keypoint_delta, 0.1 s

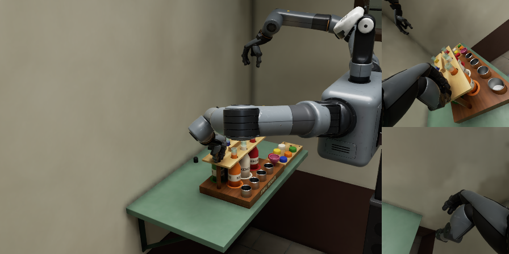R 260 553 1918, -1 100 0, -65 0 76, 50, tips 16 13 124, 27 80 125, 6 80 124, -13 40 66. L 64 785 1429, 0 99 16, -46 14 -88, 9, tips 14 -35 122, 25 -60 124, 6 -61 124, -14 -43 57. Base. Camera 960, -2 41 91, 100 5 0

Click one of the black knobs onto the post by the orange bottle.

R495502503500500503506501496t500500500i500500500m500499500r500500500 L498515501509499506500502490t510455471i498526487m500526484r500500500
